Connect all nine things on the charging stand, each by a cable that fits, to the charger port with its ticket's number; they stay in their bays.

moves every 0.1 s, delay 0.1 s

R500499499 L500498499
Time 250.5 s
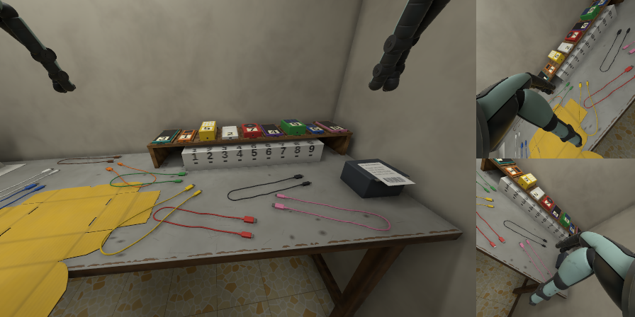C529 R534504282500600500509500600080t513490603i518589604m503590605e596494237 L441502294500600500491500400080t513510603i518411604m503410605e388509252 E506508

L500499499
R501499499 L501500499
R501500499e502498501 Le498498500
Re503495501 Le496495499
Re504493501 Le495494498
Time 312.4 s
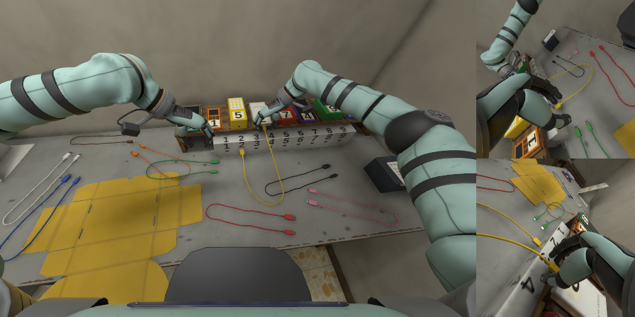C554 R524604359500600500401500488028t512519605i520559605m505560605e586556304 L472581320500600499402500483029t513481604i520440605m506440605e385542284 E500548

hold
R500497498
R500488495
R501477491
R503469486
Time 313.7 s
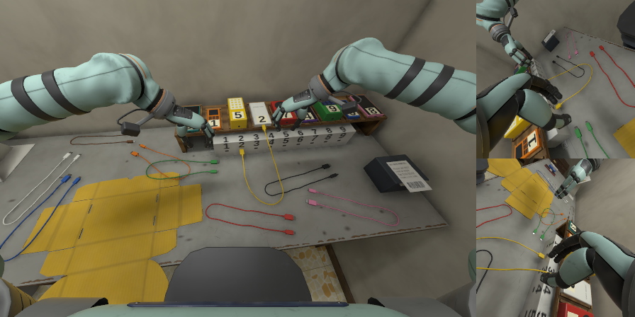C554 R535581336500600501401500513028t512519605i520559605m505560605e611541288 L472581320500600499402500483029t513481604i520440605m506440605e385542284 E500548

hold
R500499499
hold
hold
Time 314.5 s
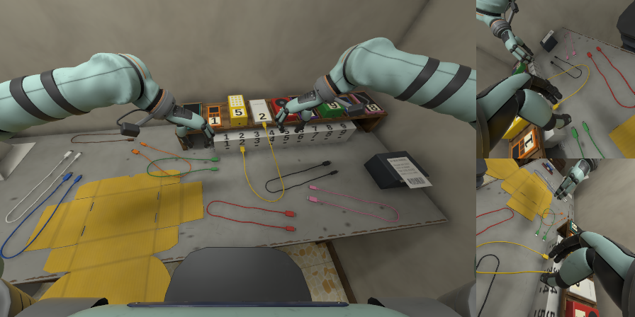C554 R536581333500600500401500516028t512519605i520559605m505560605e613539283 L472581318499600499402499483029t513481604i520440605m506440605e384542282 E500548

B451521495
B449521495
B453519495
B461516495
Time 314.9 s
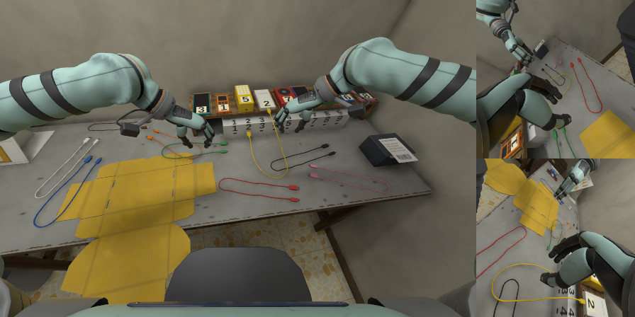C554 R536580334500600501401500516028t512519605i520559605m505560605e616540289 L472580320500600500402500483029t513481604i520440605m506440605e386542287 E500548

B472512497
B486506499
hold
hold
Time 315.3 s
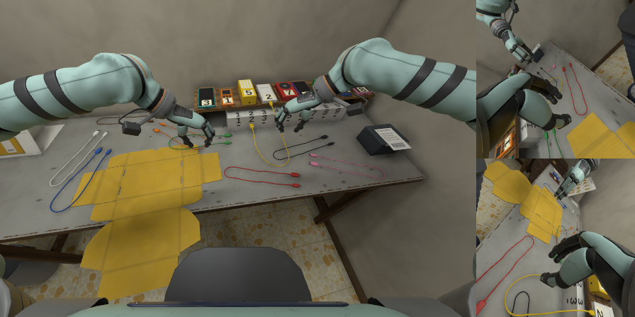C554 R536580335500600501401500516028t512519605i520559605m505560605e614540287 L472581321500600500402500483029t513481604i520440605m506440605e386543286 E500548

hold
hold
hold
hold
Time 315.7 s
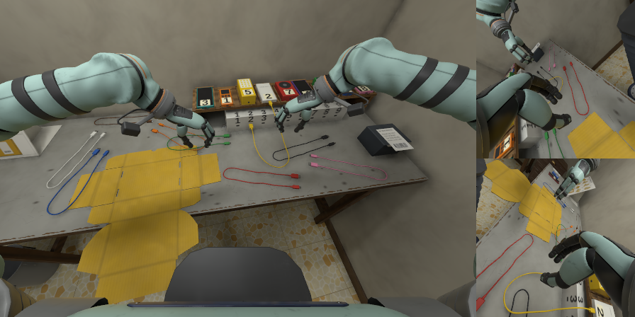C554 R536581334500600500401500516028t512519605i520559605m505560605e613540284 L472581320500600499402499483029t513481604i520440605m506440605e385542283 E500548

hold
hold
hold
R493502504500505500500t501501500i500499500m500499500 L496497498500498500500t500501500
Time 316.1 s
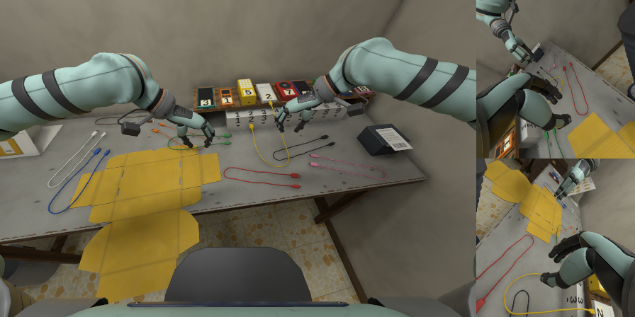C554 R536581335500600500401500516028t512519605i520559605m505560605e614540285 L472581320500600499402500483029t513481604i520440605m506440605e385542284 E500548

R485506509500510500500 L492495495501496500500
R478509513501514500500m500499500 L491495494501496500500
R473511517501517500500 L491495495500495500500
R472512519500518500500 L491496497500495500500
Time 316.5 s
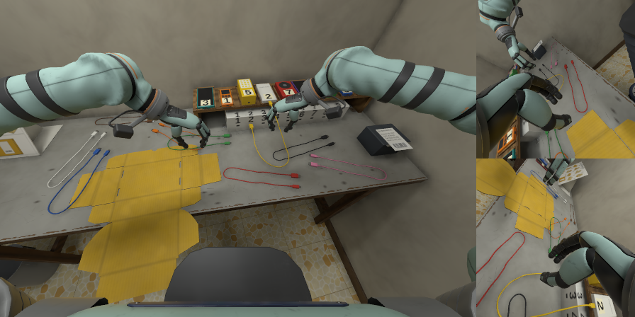C554 R529585340500600500405500532026t513520605i520558605m505559605e610541289 L469579319500600500403500477030t513482604i520440605m506440605e383541281 E500548

R472513520500519500500 L491496497500496500500
R472513520501519500500 L491495496500496500500
R472512518502519500500 L491495496500495500500
R473512518502519500500 L492495495500495500500
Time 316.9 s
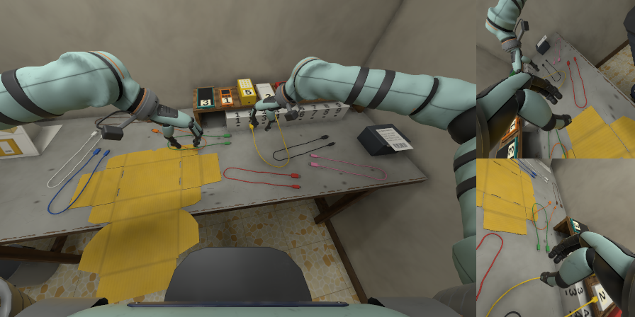C554 R516591349501600499418501558026t513520605i520558605m505559605e599541297 L465578317500600500405500470030t513482604i520440605m506440605e380539276 E500548

R473513519501519501500 L492495495500496500500
R473513519501519501500 L491496496500496500500
R473513518501519500500 L492496496500496500500
R475514516501518500500 L492495496500495500500
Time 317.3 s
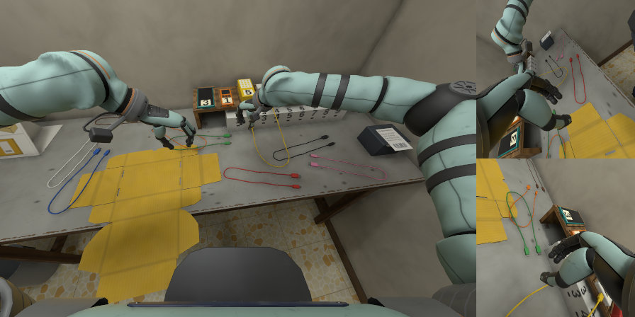C554 R504597357500600499438501578026t513520605i520558605m505559605e586543304 L461577316500600500407500464030t513482604i520440605m506440605e377537272 E500548

R478515515502518500500 L492495496500495500500
R482517513502519500500 L493495496500496500500
R485518511501519500500 L492495496500496500500
R487520509501519500500 L492495496500495500500
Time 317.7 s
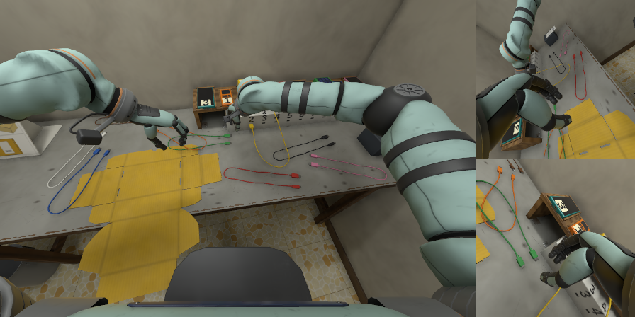C554 R495605364500600500462501593026t513520605i520558605m505559605e571546309 L457575315500600500410500457030t513482604i520440605m506440605e375535267 E500548

R489520507501518500500 L493495496500495500500
R492517505501515500500 L493495496500496500500
R494512504501512500500 L493496496500496500500
R497506501501507500500 L496497497
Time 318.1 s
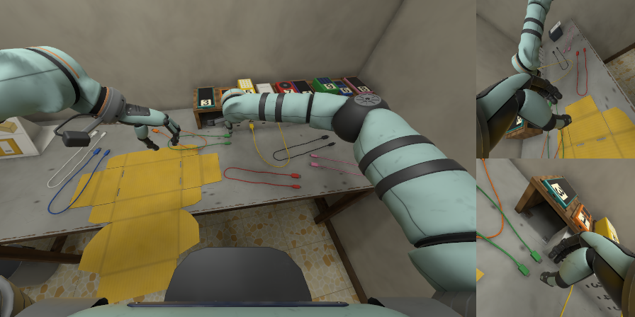C554 R490614368500600500487501599026t513520605i520558605m505559605e558551309 L453574313500600500413500451030t513482604i520440605m506440605e373532262 E500548

hold
hold
hold
hold
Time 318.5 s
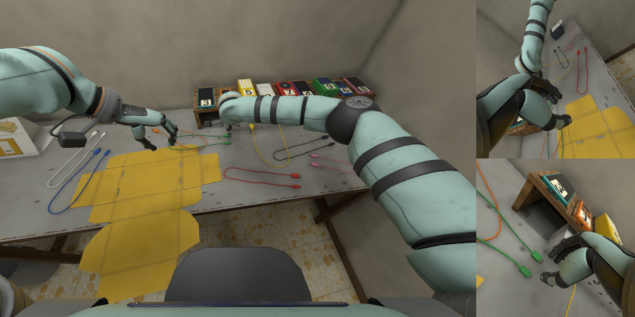C554 R489615368501600500490500600026t513520605i520558605m505559605e556553309 L453573313500600500414500450030t513482604i520440605m506440605e372532260 E500548

L501498498
L502498498
R501498499
hold
hold
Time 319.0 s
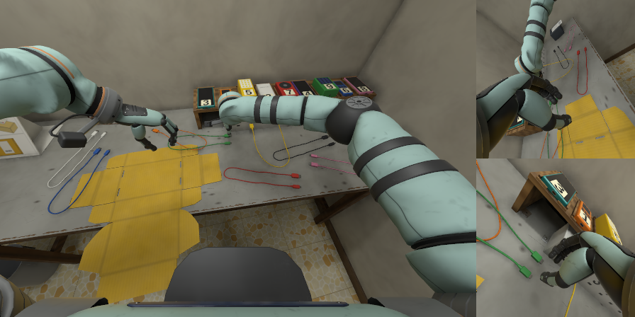C554 R489615368501600500490500600026t513520605i520558605m505559605e556553309 L453573313500600500414500450030t513482604i520440605m506440605e372532260 E500548

R499506499500501501500
R497514499e491507499
R496519498500502500500
R495521498500503500500
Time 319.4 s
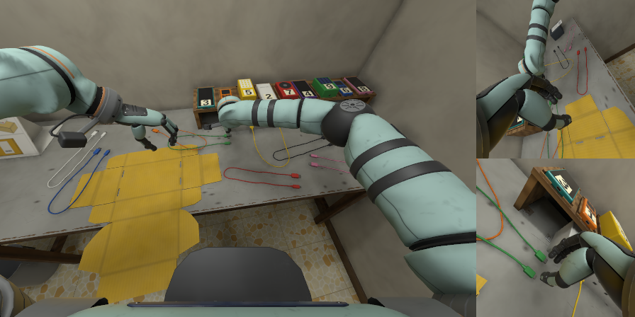C554 R488621368500600500492500600026t513520605i520558605m505559605e552555309 L453573313500600500414500450030t513482604i520440605m506440605e372532260 E500548

R496520498
R497516498
R499513498
R501510499500501500500
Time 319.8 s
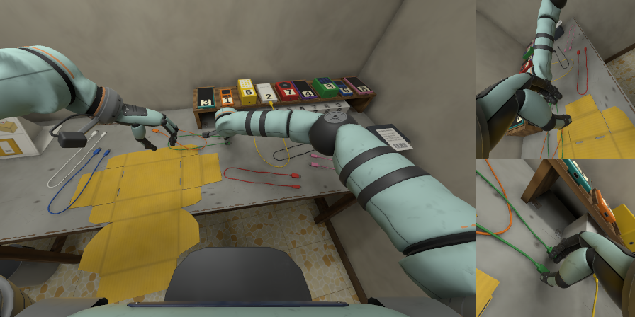C554 R486629368500600500494500600026t513520605i520558605m505559605e549560308 L453573313500600500414500450030t513482604i520440605m506440605e373532260 E500548

R501507499
R500505498
R501502498
hold
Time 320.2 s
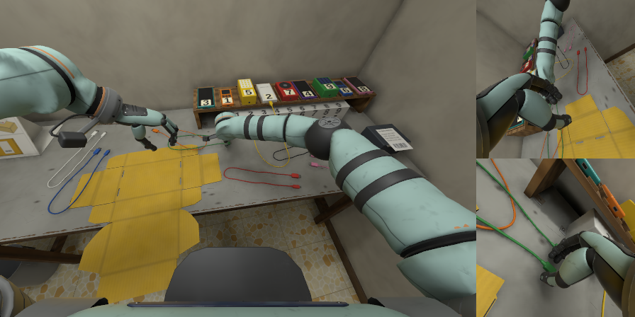C554 R486632368500600499495501600026t513520605i520558605m505559605e548563307 L453573313500600500414500450030t513482604i520440605m506440605e372532260 E500548

hold
R501499499
Rt499500500
Rt500505500i500495500m500495500
hold
Rt500505500i500495500m500495500
Rt500505500i500495500m500495500
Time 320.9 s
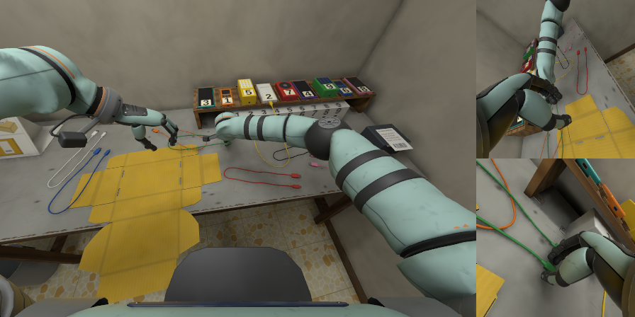C554 R486632368500600499495501600019t513522605i520554605m505555605e548563307 L453573313500600500414500450030t513482604i520440605m506440605e373532261 E500548

Rt500505500i500495500m500495500
Rt500506500i500495500m500495500
Rt500506500i500495500m500495500
Rt500502500i500494500m500494500
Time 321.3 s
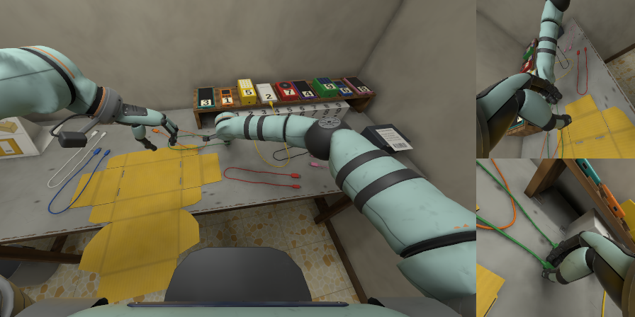C554 R486632368500600499495501600011t513525605i520549606m505550606e548563307 L453573313500600500414500450030t513482604i520440605m506440605e372532261 E500548

Rt500506498i499498499m500498499
Rt501513496i499496498m500496497
Rt501520493i498494497m499494496
hold
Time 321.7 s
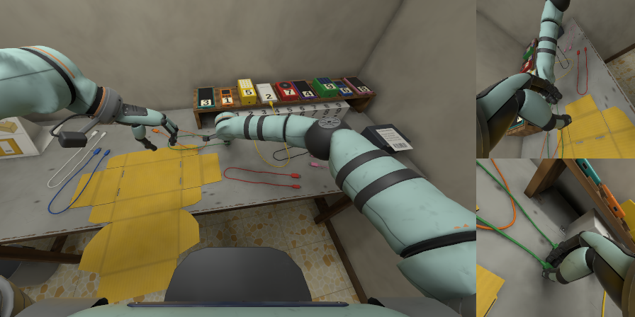C554 R486632368500600499495501600009t513526605i520548605m506548605e548563307 L453573313500600500414500450030t513482604i520440605m506440605e373532261 E500548

Rt502519493i498492496m499492496
Ri498491497
Rt502518494
hold
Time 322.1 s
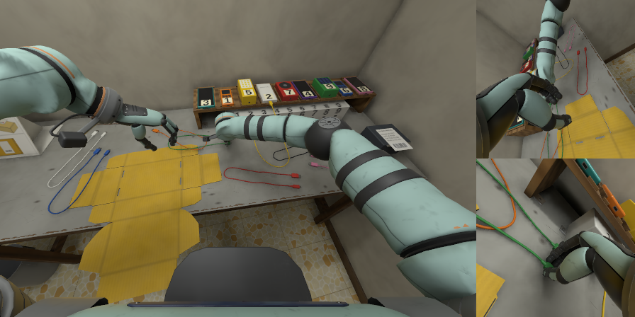C554 R486632368500600499495501600008t513528605i520548605m505548605e548563307 L453573313500600500414500450030t513482604i520440605m506440605e373532261 E500548

hold
R501486499
R503472497
R512466489500501500500
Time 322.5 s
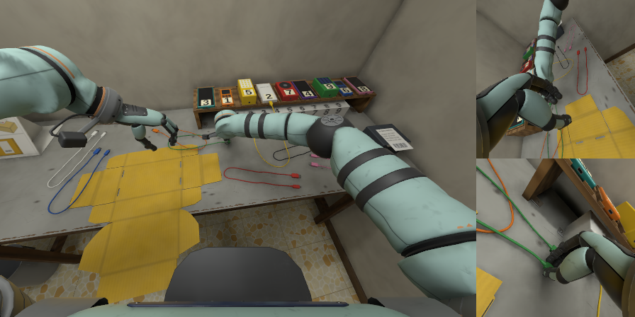C554 R486628368500600500495500600008t513528605i519548606m505548605e548562307 L453573313500600500414500450030t513482604i520440605m506440605e373532260 E500548

R523465481500502501500e532473506
R531472473500502500500 L502498498
R536480468499503500500
R538484467499503500500
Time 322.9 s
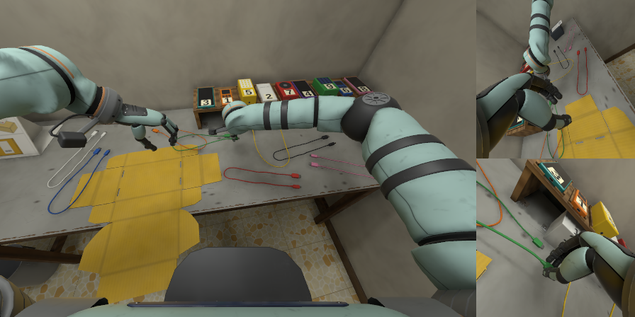C554 R496616359500600501497499600008t513528605i519548606m505548605e562551309 L453573313500600500414500450030t513482604i520440605m506440605e372532260 E500548

R538485467499503500500 L501499499
R538485467499503499500
R538485467499503499500
R538486469499503499500
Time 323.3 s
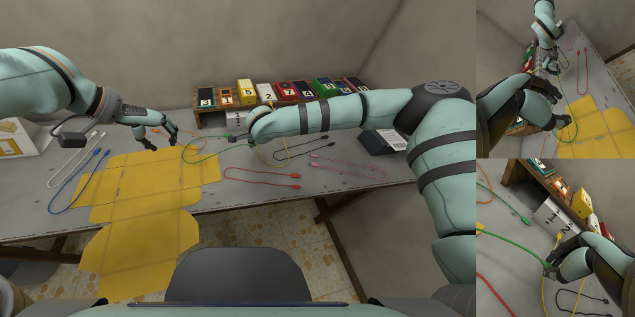C554 R515608343499600501503499600008t513528605i519548606m505548605e585542305 L453573313500600500414500450030t513482604i520440605m506440605e372532260 E500548

R538487472498503499500
R538490477498503500500e532486481
R538493482499503500500
R537495486
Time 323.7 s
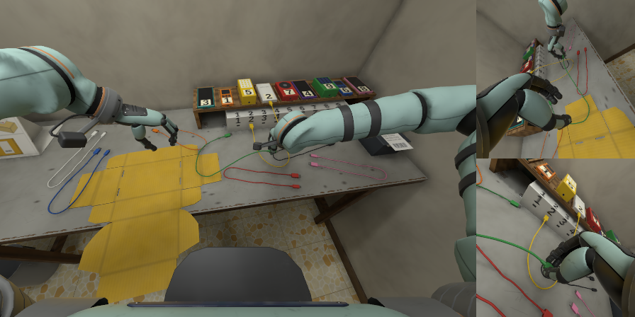C554 R530604334499600500506500600008t513528605i519548606m505548605e597537299 L453573313500600500414500450030t513482604i520440605m506440605e372532260 E500548

R536497489499502499500t501518494i499491496
R536498491499503499500
R536498491500503500500
R536497491500502500500
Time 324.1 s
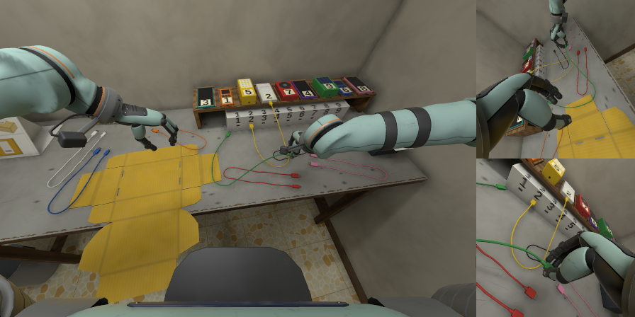C554 R546604330499600500510500600008t513528605i520548605m505548605e610535288 L453573313500600500414500450030t513482604i520440605m506440605e372532260 E500548

R535497491500502500500
R535497491500502500500
R535498491499502499500
R535498492499502499500
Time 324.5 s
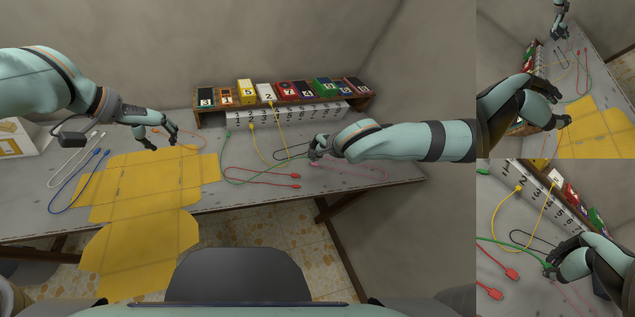C554 R561603326499600500513500599008t512527605i520548605m505548605e621533274 L453573313500600500414500450030t513482604i520440605m506440605e372532261 E500548

R535498492500502500500
R535497491500502500500
R535497491500503500500
R535497491500503499500
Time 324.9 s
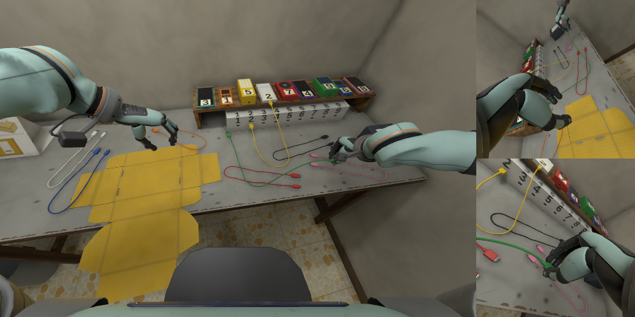C554 R577602323499600500516500599008t512527605i520548605m505548605e628531258 L453573313500600500414500450030t513482604i520440605m506440605e372532261 E500548

R534497491
R528497493500502500500
R522498494
R512499496
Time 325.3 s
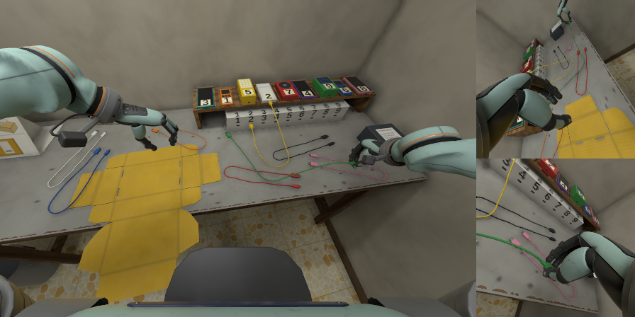C554 R592602320500600500519500598008t512527605i520548605m505548605e631527244 L453573313500600500414500450030t513482604i520440605m506440605e372532261 E500548

hold
hold
R499498500
R501498499
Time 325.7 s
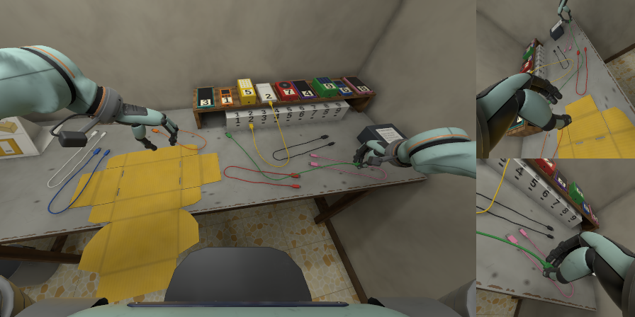C554 R593602319500600500519500598008t512527605i520548605m505548605e631527243 L453573313500600500414500450030t513482604i520440605m506440605e372532261 E500548

R507499494
R514500489500501500500
R521500485
R525500482500501500500
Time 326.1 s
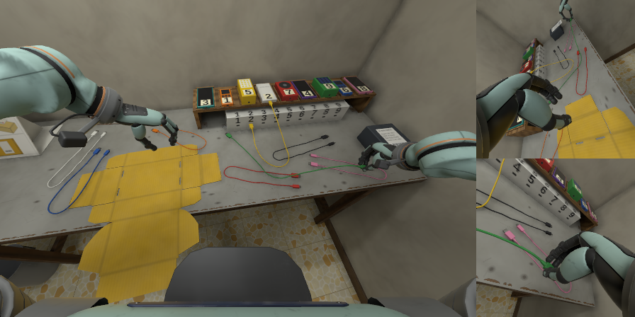C554 R599602316500600500520500598008t512527605i520548605m505548605e631526236 L453573313500600500414500450030t513482604i520440605m506440605e372532261 E500548

R527501481500502500500
R526501482
R522501485500501500500e497497481
R517500488e498500485
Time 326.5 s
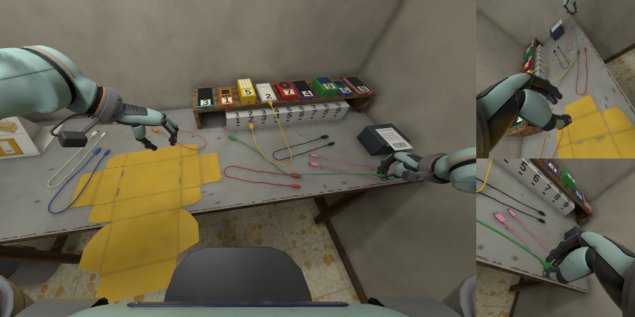C554 R610603309499600500522500598008t512527605i520548605m505548605e629523226 L453573313500600500414500450030t513482604i520440605m506440605e372532261 E500548

R509499493
hold
hold
hold
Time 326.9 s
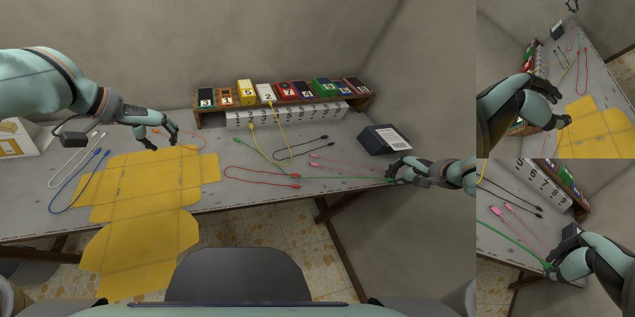C554 R612604307499600500522500598008t512527605i520548605m505548605e629523223 L453573313500600500414500450030t513482604i520440605m506440605e372532261 E500548

hold
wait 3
L506504508500498500500
L513509518500496500500
L519513527500495500500
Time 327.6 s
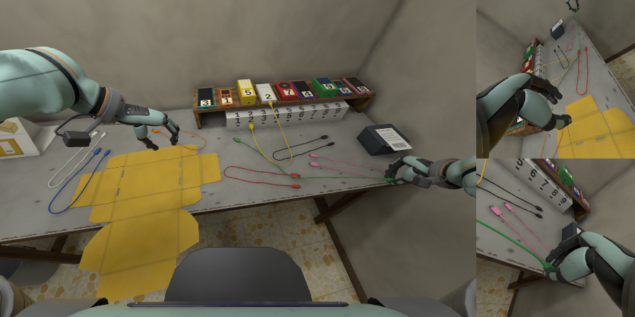C554 R612604307500600500522500597008t512527605i520548605m505548605e629523224 L454574315500600500414500449030t513482604i520440605m506440605e373533264 E500548

L523516533500494500500
L524518534501493500500
L525518533501493500500
L525517533501493500500
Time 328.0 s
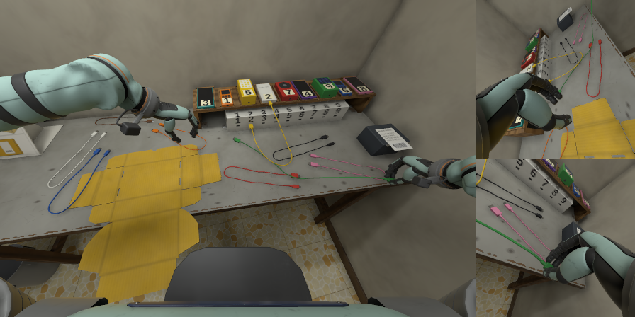C554 R612604307500600500522500597008t512527605i520548605m505548605e629523223 L465583330500600499420499440030t513482604i520440605m506440605e384542283 E500548

L524517534502493500500
L524517534502493500500
L525518535501493500500
L524518535501493500500
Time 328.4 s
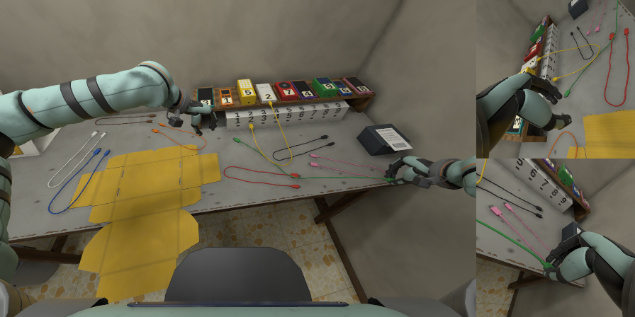C554 R612604307500600500522500597008t512527605i520548605m505548605e629523223 L474590344500600499426499433030t513482604i520440605m506440605e393547292 E500548

L524518534502493500500
L524519533502493499500
L522522532502492499500
Rt502518493m500493497 L520527529502491500500
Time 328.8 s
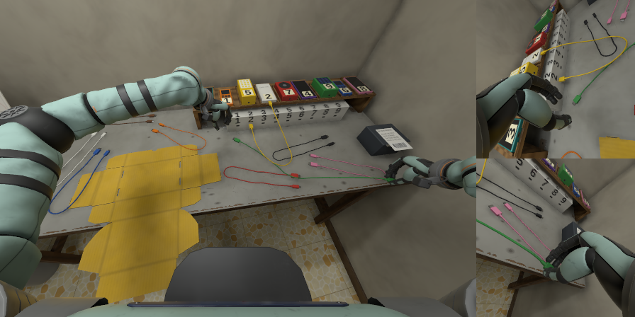C554 R612604307500600500522500597008t512527605i520548605m505548605e629523223 L485599360500600499433499426030t513482604i520440605m506440605e409553301 E500548

L518529526502490500500
L514527521501491500500
L510521515501493500500
L505511507502495500500
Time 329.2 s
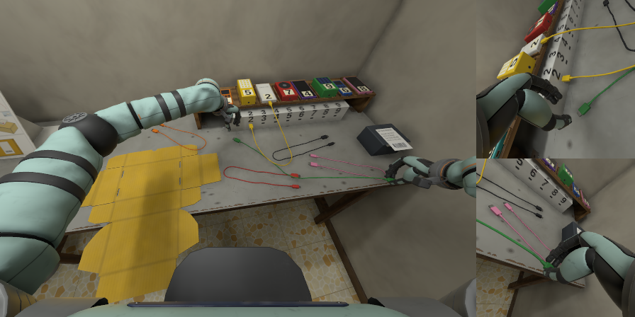C554 R612604307499600500522500597008t513528605i520548605m505548605e628523223 L494613373500600498444499417030t513482604i520440605m506440605e426562306 E500548

hold
hold
hold
hold
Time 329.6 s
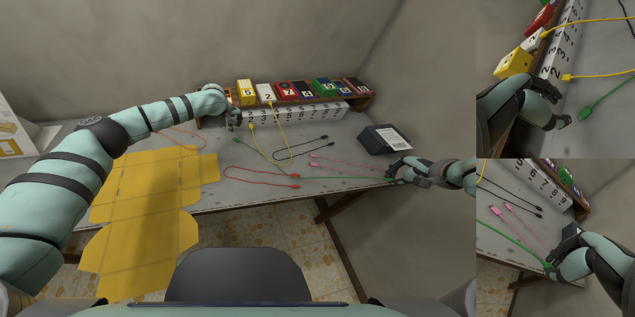C554 R612604307499600500522500597008t513528605i520548605m506548605e629523223 L495615374500600500447500415030t513482604i520440605m506440605e427562306 E500548

L499499500
L500503499
L502509497
L503515496
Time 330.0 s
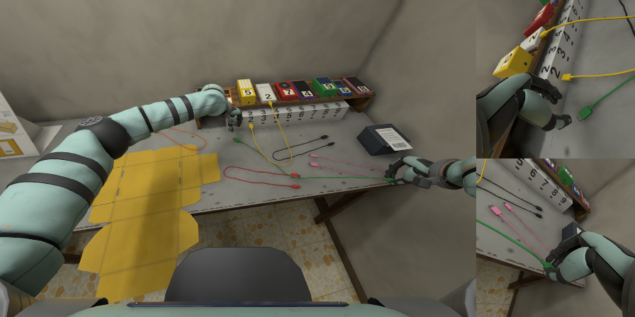C554 R612604307499600500522500597008t513528605i520548605m506548605e629523223 L495616374500600500447500415030t513482604i520440605m506440605e427563306 E500548

L504520495500499500500
L504521495e508509499
L503519496
L502515497
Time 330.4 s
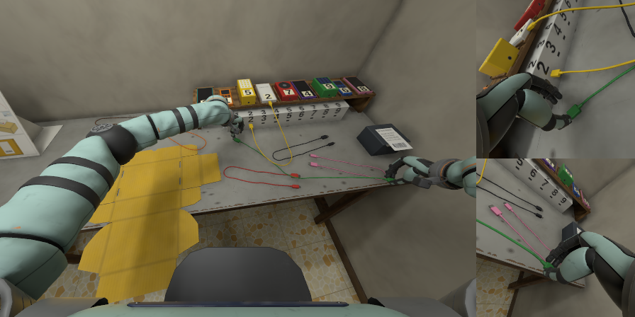C554 R612604307499600500522500597008t513528605i520548605m506548605e629523223 L497625373500600500448500415030t513482604i520440605m506440605e429567305 E500548

L500511498
Rt503518494i498490496m499492496 L499508498
L500506498
L499504499
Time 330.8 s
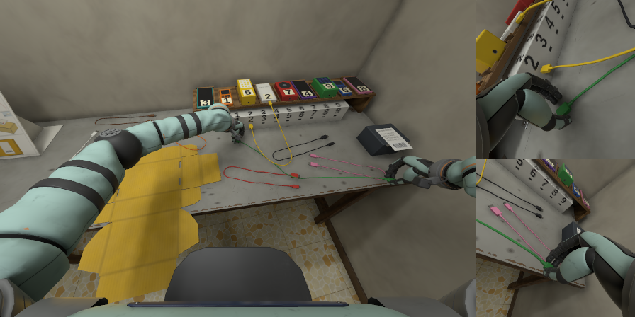C554 R612604307499600500522500597008t513528605i520548605m505548605e629523223 L498631372500600500448500415030t513482604i520440605m506440605e431570305 E500548

hold
Lm499499500
hold
Lt499500500
Lt499496500i500503500m500504500
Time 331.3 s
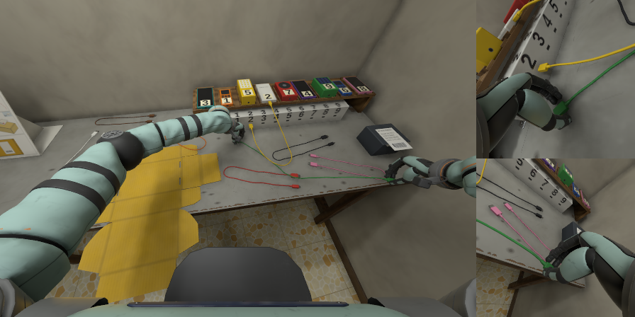C554 R612604307499600500522500597008t513527605i521548605m505548605e629523223 L498632372500600500448500415030t513482604i520440605m505440605e432571305 E500548

L499499499
Li500504500m500505500
Lt500496500i500503500m500505500
Lt500495500i500504500m500505500
Lm500505500
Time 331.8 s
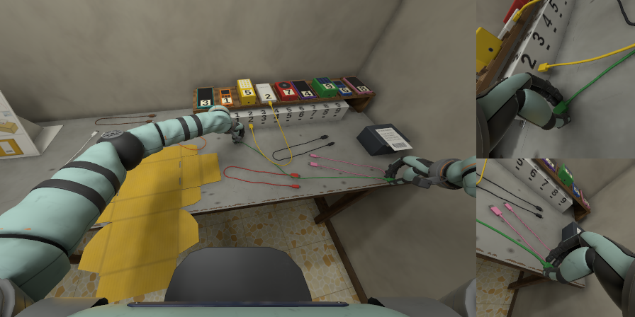C554 R612604307499600500522500597008t513527605i521548605m505548605e629523223 L498632372500600500448500415023t513480604i520444605m505445605e432571305 E500548

Lt500495500i500504500m500505500
Lt500495500i500504500m500505500
Lt500494500m500505500
Lt500498500i500504501m500500499
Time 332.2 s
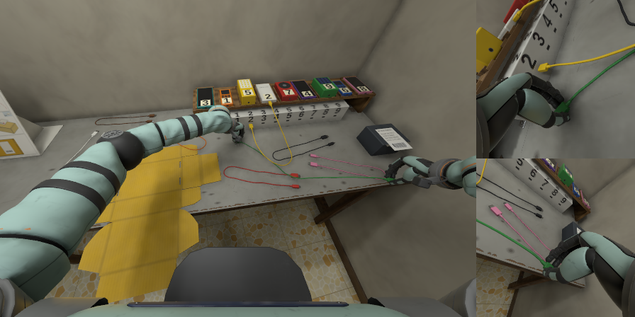C554 R612604307499600500522500597008t513527605i521548605m505548605e629523223 L498632372500600500448499415015t513478605i520449605m505451606e432571305 E500548

Lt500496499i500501500m500501499
Lt501488497i499503499m500505498
Lt502480494i499506497m500509497
Lt503475491i498509496m499511495
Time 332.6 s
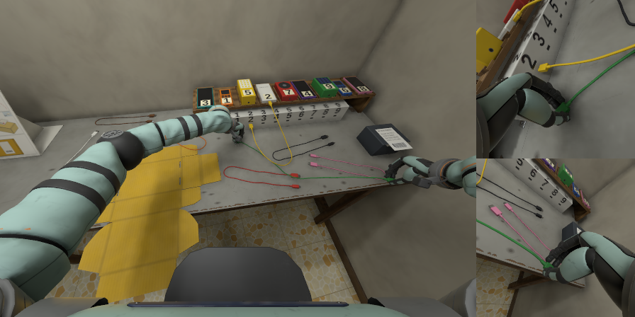C554 R612604307499600500522500597008t513527605i521548605m505548605e629523223 L498632372500600500448500415013t513477605i520450605m505451605e432571305 E500548

hold
Lt502476491i499510496m499512494
hold
hold
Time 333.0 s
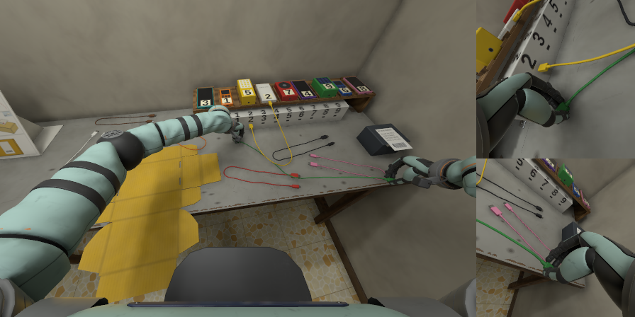C554 R612604307499600500522500597008t513527605i521548605m505548605e629523223 L498632372500600500448500415011t513475605i519450605m505452605e432571305 E500548

hold
R490494500500496499500 L499491499
R480489501500491499500 L498481499
R472484501501487500500 L496472496500502500500
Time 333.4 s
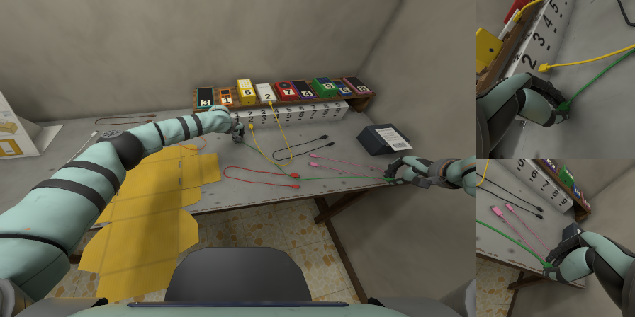C554 R611603307500600500520500598008t513527605i521548605m505548605e628523223 L498631372500600500448500415011t513475605i521451605m506452605e431570305 E500548

R467481500501484500500 L493468492500505500500
R466480500500483500500 L490467488500508499500
R466481501500483500500 L488468485500510499500
R465481502500483501500 L486470484500512500500
